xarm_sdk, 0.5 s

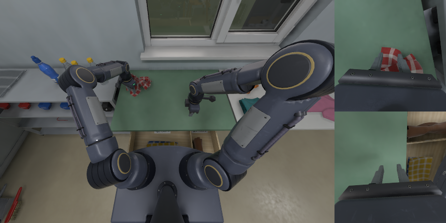R 380 -142 882, 0 0 -100, -100 0 0, 36. L 611 276 802, 0 0 -100, 53 85 0, 40. Base. Head 0 60. Camera 40 1 1480, 50 0 -87, 0 -100 0
right.set_servo_cartesian([380.5, -141.7, 882.1, 179.9, -0.1, -90.2])
right.set_gripper_position(277)
left.set_servo_cartesian([610.8, 276.0, 802.4, -180.0, 0.3, 148.2])
left.set_gripper_position(308)
base.move(0.0, 0.0, 0.0)
head.move(0.0, 60.2)

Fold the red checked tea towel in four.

right.set_servo_cartesian([380.6, -141.7, 882.0, 179.9, -0.1, -90.2])
left.set_servo_cartesian([612.0, 277.5, 790.2, -180.0, -0.4, 143.1])
base.move(-0.2, 0.0, 0.0)
